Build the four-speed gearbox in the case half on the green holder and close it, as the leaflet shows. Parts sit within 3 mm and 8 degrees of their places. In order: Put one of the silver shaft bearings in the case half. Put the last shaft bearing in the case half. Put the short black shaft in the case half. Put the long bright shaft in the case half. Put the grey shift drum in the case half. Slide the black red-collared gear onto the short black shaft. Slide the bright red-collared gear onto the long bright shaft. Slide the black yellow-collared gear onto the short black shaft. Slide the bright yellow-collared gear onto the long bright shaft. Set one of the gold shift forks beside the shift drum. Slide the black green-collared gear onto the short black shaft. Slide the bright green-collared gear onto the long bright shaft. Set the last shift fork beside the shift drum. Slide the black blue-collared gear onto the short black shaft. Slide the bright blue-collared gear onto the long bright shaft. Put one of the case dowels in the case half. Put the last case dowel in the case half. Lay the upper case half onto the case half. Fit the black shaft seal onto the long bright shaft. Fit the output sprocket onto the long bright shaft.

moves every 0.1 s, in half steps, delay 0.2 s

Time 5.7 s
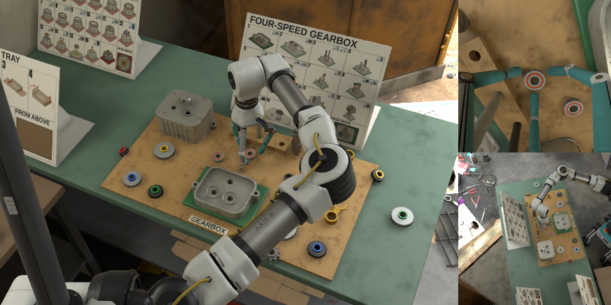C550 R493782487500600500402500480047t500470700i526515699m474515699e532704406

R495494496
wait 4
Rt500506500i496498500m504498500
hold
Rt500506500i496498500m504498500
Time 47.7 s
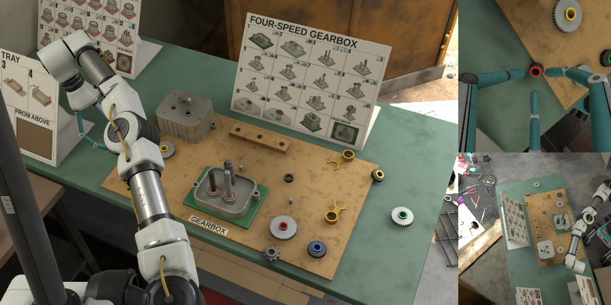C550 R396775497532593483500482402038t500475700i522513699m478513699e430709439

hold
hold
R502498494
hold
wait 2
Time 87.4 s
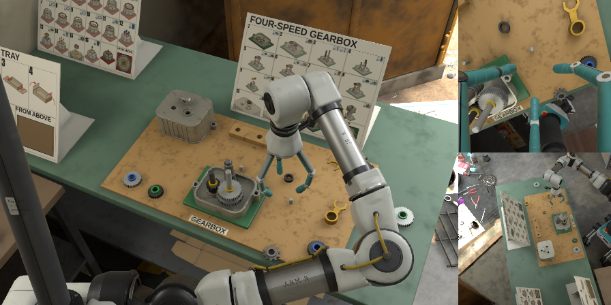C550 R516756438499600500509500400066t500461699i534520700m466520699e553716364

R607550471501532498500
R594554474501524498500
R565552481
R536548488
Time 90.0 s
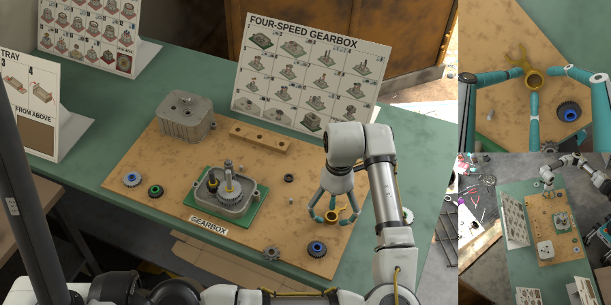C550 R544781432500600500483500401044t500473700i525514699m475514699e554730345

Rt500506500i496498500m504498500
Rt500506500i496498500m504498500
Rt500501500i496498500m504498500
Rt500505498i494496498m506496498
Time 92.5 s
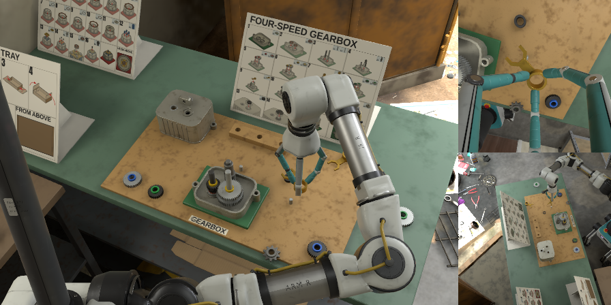C550 R523757441501600500582499443026t500484698i519510699m482511699e553717364

R453472516500414500500
R455472517500414500500
R453472519500414500500
R455472517500414500500
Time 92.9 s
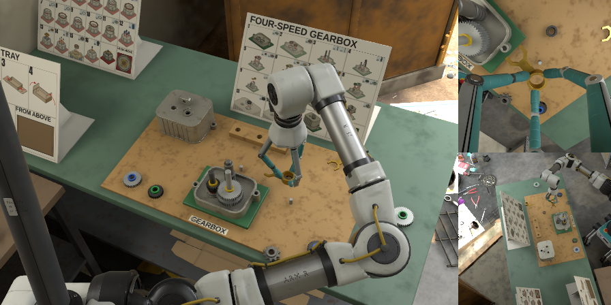C550 R515753444500600500599500489026t500484698i519511699m482511699e551715370

R453474516500414500500t500516495i474487490
R452472517500414500500
R452472517500414500500
R452472517500414500500
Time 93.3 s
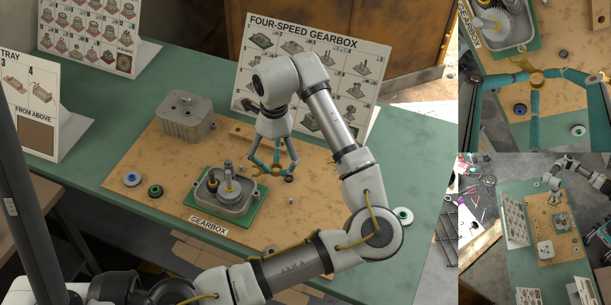C550 R508749447501600500592499538026t500484698i519511699m482511699e549712377

R453474516500414500500
R455474517500414500500
R455472517500414500500
R453472516500414500500
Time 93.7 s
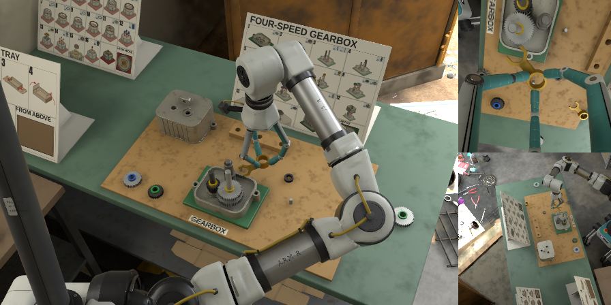C550 R500745450500600500563500578026t500484698i519511699m482511699e546709384

R453474516500414500500
R452474517500414500500
R452476517500414500500
R452480517500414500500
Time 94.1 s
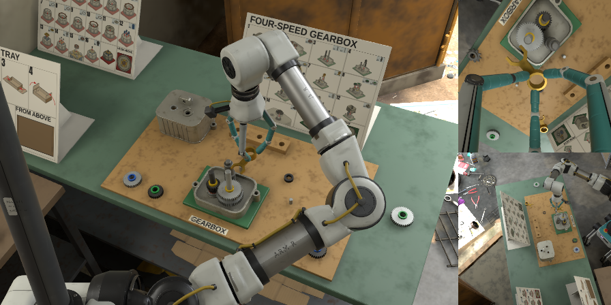C550 R494741453500600500525500597026t500484698i519511699m482511699e543707391

R452490517500428500500
R449506518500450500500
R455522517500474500500
R467534512500488500500e498462490
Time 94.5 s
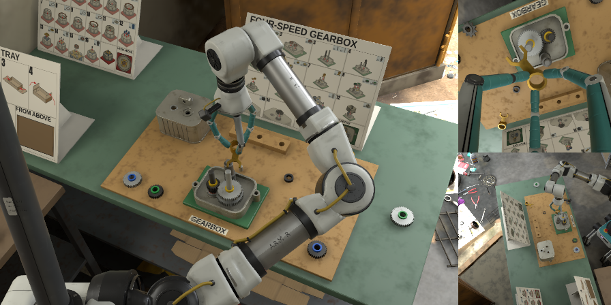C550 R485738457500600500471500596026t500484698i519511699m482511699e538705398

R482534506t500515495i474487489m525489490
R493520499
hold
hold
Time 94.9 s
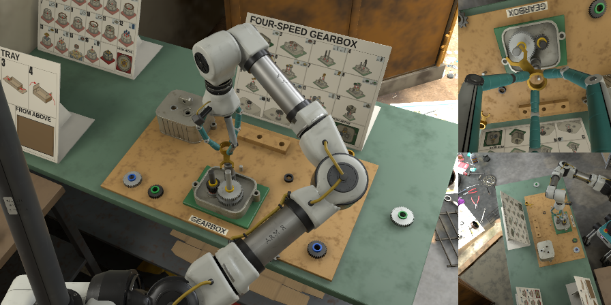C550 R480743459501600500460500591026t500484698i519511699m482511699e536701399

hold
hold
hold
R501500496500506500500
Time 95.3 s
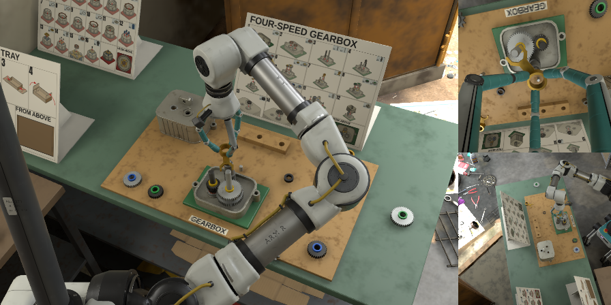C550 R480744459500600500460500592026t500484698i519511699m482511699e537701398

R504506493500510500500
R504520493500510500500
R501534496
R500544497
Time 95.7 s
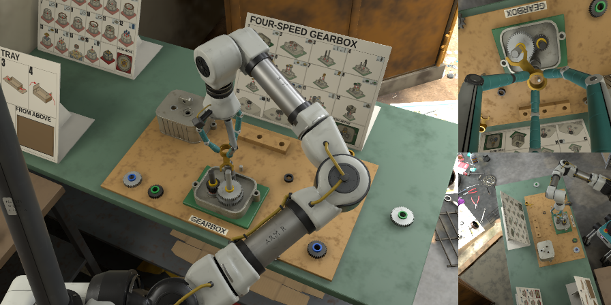C550 R480745459500600500462500592026t500484698i519511699m482511699e537701397

R498546499
R498538499t500514496i473487489e509496486
R497528497e506496487
R497526497e505498491
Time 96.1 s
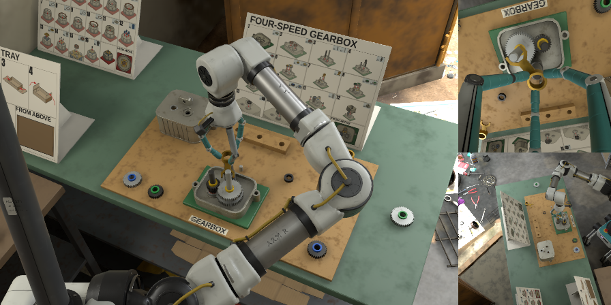C550 R480752459500600500464500593026t500484698i519511699m482511699e539704397

R497530497
R500536497
R500536497
R500524497
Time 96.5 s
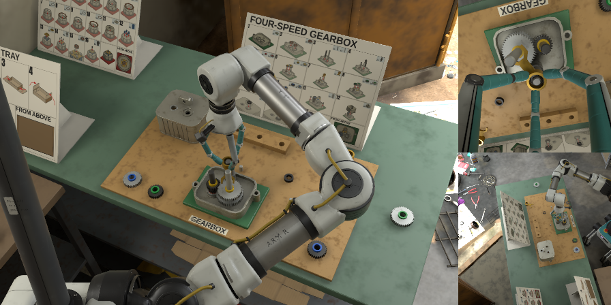C550 R480756459500600500464500593026t500484699i518511699m482512699e540704395

hold
R498502499
hold
hold
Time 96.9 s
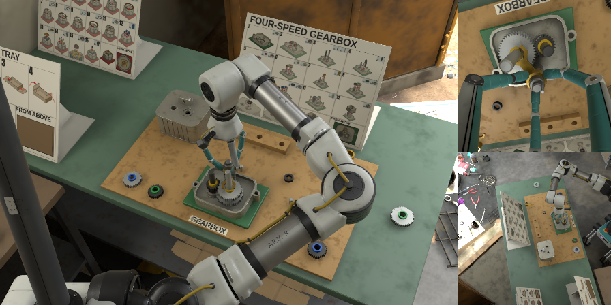C550 R480762459500600500464500593026t500484699i518511699m483512699e540706395

Ri473488489m524487491
R497500497
R497504497501496498500
R500508497
R500508497
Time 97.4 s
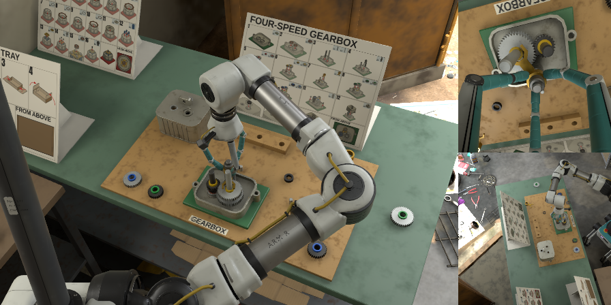C550 R480762459500600500464500593026t500484699i518511699m482512699e540706395

R500508497500498500500
Ri474486489m526487490
hold
hold
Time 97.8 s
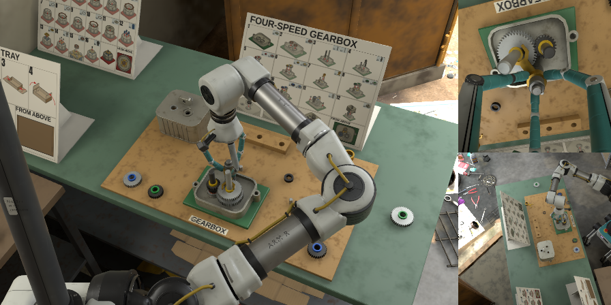C550 R480764459500600500463500593026t500484699i517512699m482512699e541706395

R498504499500494500500
R498504499500488500500
R498504499500488500500i475485489m526488490
hold
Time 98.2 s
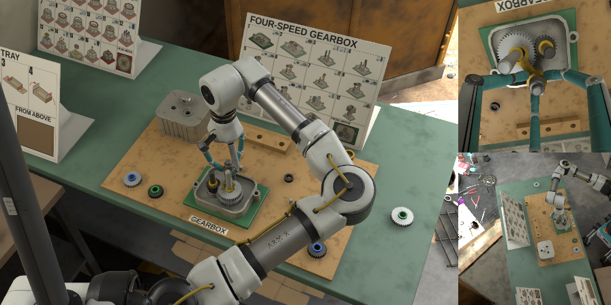C550 R480764459500600500462500592026t500484699i517512699m482512699e541706395

hold
hold
Ri476483489
hold
R500504497500496500500
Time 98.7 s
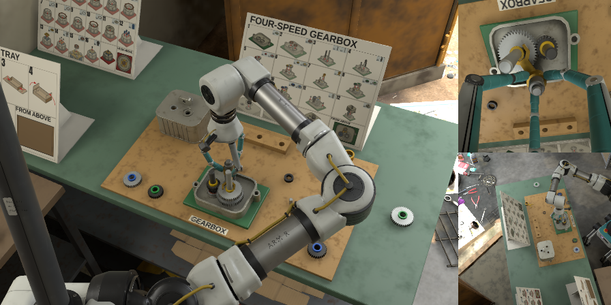C550 R480764459500600500457500590026t500484698i517513699m481511699e541707395

R500504497500492500500
R500504497501490498500m527489489
hold
hold
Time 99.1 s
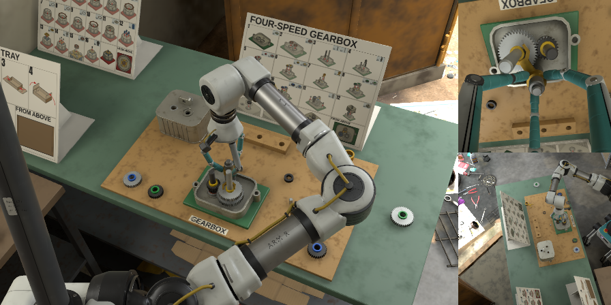C550 R480764459500600500455500589026t500484698i517512699m481511699e541707395

R498500499500498500500
hold
hold
hold
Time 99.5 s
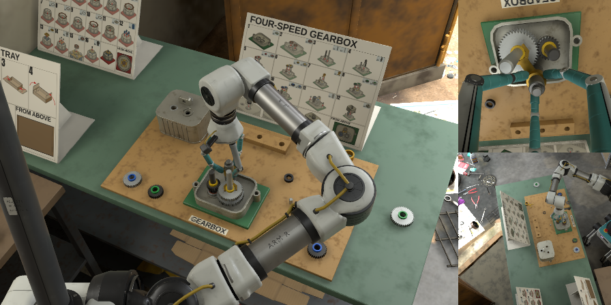C550 R480765459500600500453500588026t500484699i518511699m482511698e541707395

Rt500511497i481488493m520492493
R497496497t500504499i494496498m507497498
Rt500499500i501500500m499500500
R497494497t500499500i501501500m499501500
R497482497t500498500i501501500m499501500
R497464497t500498500i502501500m499501500
R497434497t500493500i505502500m496503500e493474502
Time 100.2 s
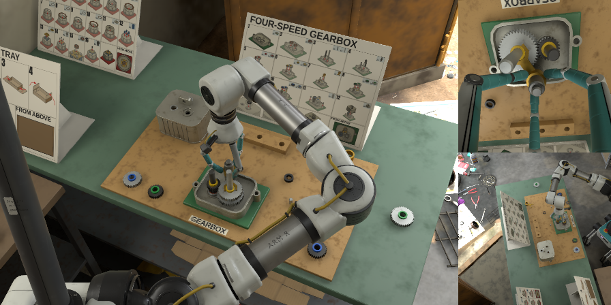C550 R480764459500600500453500588030t500482699i519512699m480512699e541707395

R491412498t500488500i508504500m492505500
R474406497i506503500m494503500
R453418497500506500500
R423456496500528500500
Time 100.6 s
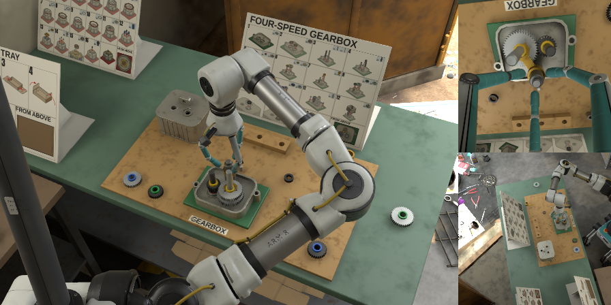C550 R480756459500600500453500588042t500474699i524515699m476515699e539703395

R399492497500550500500e458474548
R386528497500566500500e454480553
R384550496500572500500e454486553
R386562494500572500500e453490557
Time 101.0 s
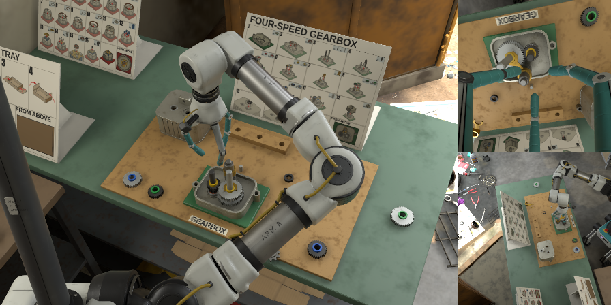C550 R470747458500600500464500593050t500469699i527516699m473516699e534697401

R386568494500572500500
R387570495502572501500
R387570495502570501500
R393568495502560501500e439502556
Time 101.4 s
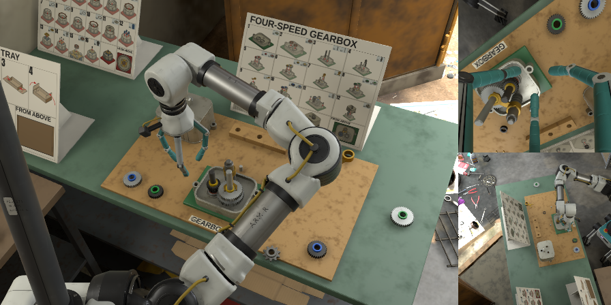C550 R451756458501600500504500600050t500469699i527516699m473516699e524694411

R401564494502546501500
R429558496502528501500
R454550496
R478532498
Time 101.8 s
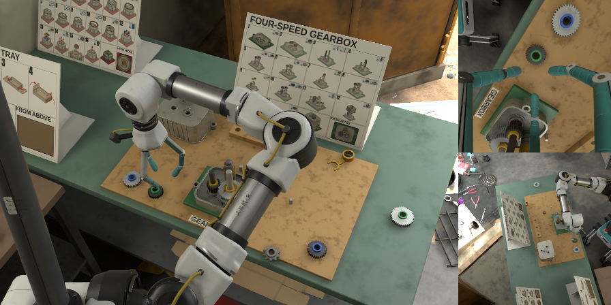C550 R433768457501600500539500592050t500469699i527516699m473516699e513694421

R491516498
hold
hold
hold
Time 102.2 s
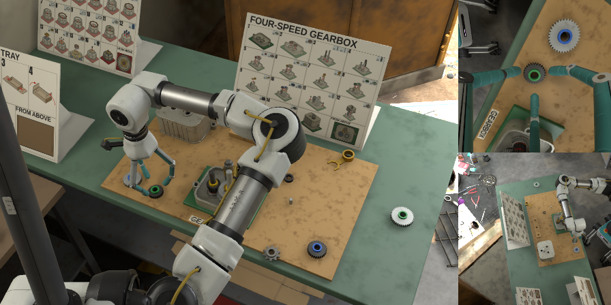C550 R428775457501600500544500590050t500469699i527516699m473516699e510696424

R500512497
R503526497
R503538497
R501540498
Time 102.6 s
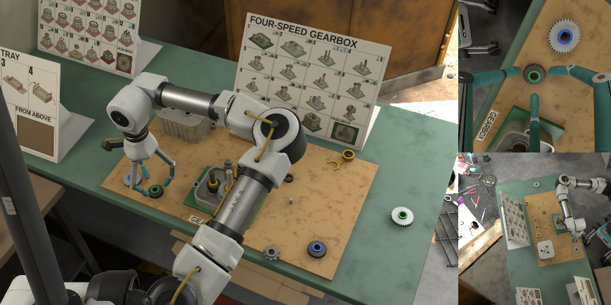C550 R428776457501600500544499590050t500469699i527516699m473516699e510696424

R500528497
R497514497
hold
hold
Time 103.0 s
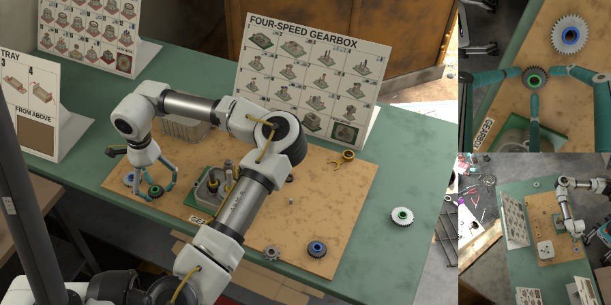C550 R428782457501600500544500590050t500469699i527516699m473516699e510699425

hold
Rt500502500i499499500m501499500
Rt500505500i497498500m503498500
hold
Rt500504500i497498500m503498500
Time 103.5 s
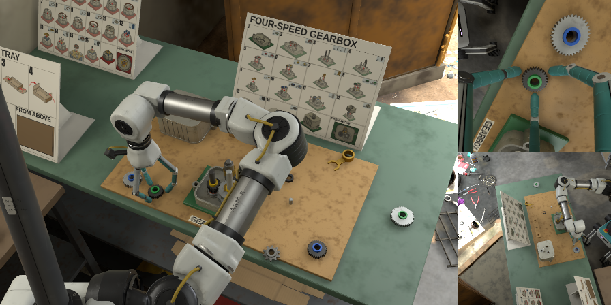C550 R428783457501600500544500590049t500470699i527516699m473516699e510700425

Rt500504500i497498500m503498500
Rt500504500i497498500m503498500
Rt500505500i497498500m503498500
Rt500499500i497498500m503498500
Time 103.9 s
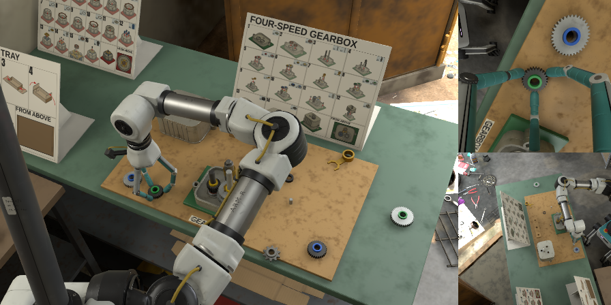C550 R428783457501600500544500590039t500475699i523514699m477513699e510700425

Rt500501500i500499500m500500501
Rt500508498i491494498m509495498
Rt500517495i482490494m518490494
Rt500520493i476486491m524486491
R498494499
R501478498
R508460496t500517495m524486491e511482486
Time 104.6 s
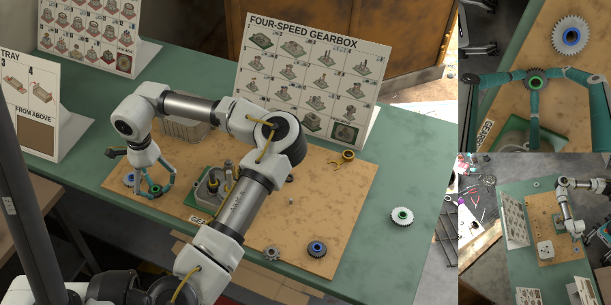C550 R428783457501600500544500590034t500479699i521513699m479512699e510700425

R532436493i476486491
R559418489500500500500
R581406486
R594404484
